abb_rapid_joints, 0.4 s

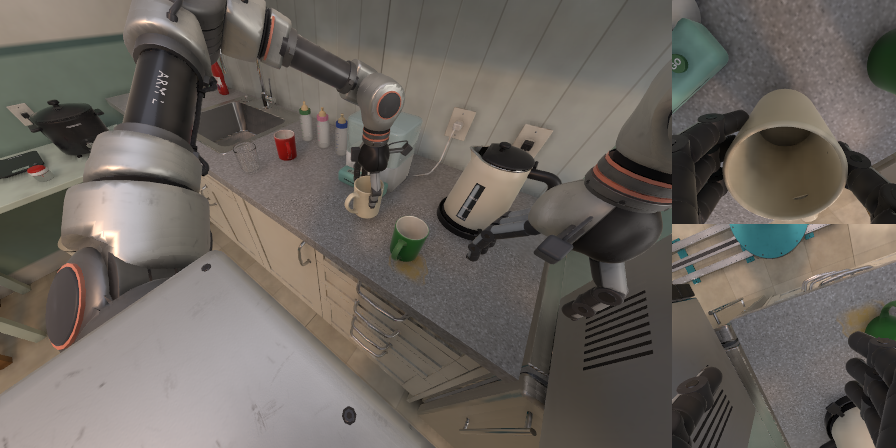R joints 140 21 -108 125 131 -69 14, 405 -53 218, 0 0 -100, 26 97 0, 103, tips 0 -62 145, 23 60 147, 0 59 146, -23 60 147. L joints -47 141 33 96 -58 64 -100, 544 287 105, 0 0 -100, -68 -73 0, 71, tips 0 46 145, 23 -37 146, 0 -43 147, -23 -37 146. Torso joints 678. Base. Camera 112 50 498, 53 43 -74, 63 -78 0
T_ROB_R: MoveAbsJ [139.7,20.8,-108.1,125.3,131.4,-68.7,13.7], vmax, fine, tool0;
T_ROB_R: g_MoveTo 103.4;
T_ROB_R: Set_thumb [0.0,-61.7,144.8];
T_ROB_R: Set_index [23.0,60.0,146.8];
T_ROB_R: Set_middle [0.0,59.4,146.5];
T_ROB_R: Set_ring [-23.0,59.9,146.9];
T_ROB_L: MoveAbsJ [-47.3,140.9,32.7,96.2,-57.7,63.7,-100.3], vmax, fine, tool0;
T_ROB_L: g_MoveTo 70.8;
T_ROB_L: Set_thumb [0.0,45.7,144.8];
T_ROB_L: Set_index [23.0,-36.5,146.3];
T_ROB_L: Set_middle [0.0,-42.8,146.6];
T_ROB_L: Set_ring [-23.0,-36.8,146.5];
Set_torso [678.3];
Set_base [0.0,0.0,0.0];

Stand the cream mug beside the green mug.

T_ROB_R: MoveAbsJ [139.7,20.7,-108.0,125.2,131.4,-68.8,13.7], vmax, fine, tool0;
T_ROB_R: g_MoveTo 103.8;
T_ROB_R: Set_thumb [0.0,-61.3,144.7];
T_ROB_R: Set_index [23.0,60.4,146.7];
T_ROB_R: Set_middle [0.0,58.9,146.4];
T_ROB_R: Set_ring [-23.0,60.2,146.8];
T_ROB_L: MoveAbsJ [-49.5,142.7,38.4,101.6,-60.6,63.4,-104.2], vmax, fine, tool0;
T_ROB_L: g_MoveTo 55.9;
T_ROB_L: Set_thumb [0.0,20.8,140.8];
T_ROB_L: Set_index [23.0,-23.3,144.4];
T_ROB_L: Set_middle [0.0,-25.4,144.6];
T_ROB_L: Set_ring [-23.0,-22.6,144.4];
Set_base [0.0,0.1,0.0];
